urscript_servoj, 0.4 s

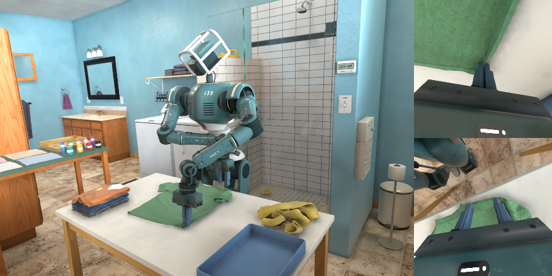R joints 59 -21 -105 87 61 -86 124, 189 184 884, 0 1 -100, 20 98 1, 45. L joints 73 38 -102 70 79 -58 42, 558 272 856, 14 0 -99, -10 100 -1, 2. Torso joints 494. Base. Camera 1258 973 1382, -76 -62 -20, -63 78 -5
servoj([1.0265, -0.3688, -1.8255, 1.5205, 1.0666, -1.5065, 2.1669]) # right
rq_move(150) # right
servoj([1.2800, 0.6689, -1.7818, 1.2153, 1.3861, -1.0130, 0.7370]) # left
rq_move(249) # left
set_torso([0.494])
set_base([0.000, 0.000, 0.0000])

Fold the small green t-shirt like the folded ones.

servoj([1.0485, -0.3480, -1.7840, 1.5471, 1.0610, -1.5127, 2.1878]) # right
rq_move(166) # right
servoj([1.2798, 0.6677, -1.7820, 1.2141, 1.3857, -1.0132, 0.7372]) # left
rq_move(255) # left
